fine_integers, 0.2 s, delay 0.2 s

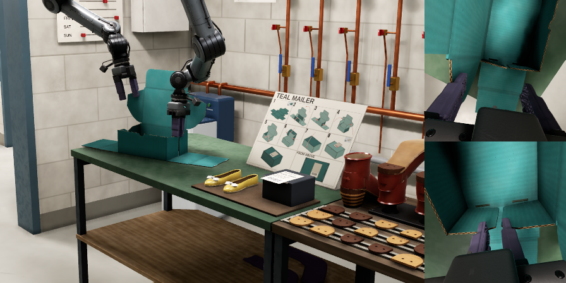R 233 -55 895, -11 -3 -99, 95 28 -12, 22. L 200 204 1019, 7 -24 -97, -96 -29 0, 82. Base. Camera -1323 -1802 1405, 69 69 -23, 71 -71 1
23273,-5517,89531,-18387,-24557,1479,2158,19959,20387,101868,23836,-17764,3083,8250,0,0,0

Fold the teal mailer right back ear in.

23069,-5505,88800,-18391,-24533,1485,2308,17440,25034,99825,26401,-14230,3361,8273,-2,-3,-1
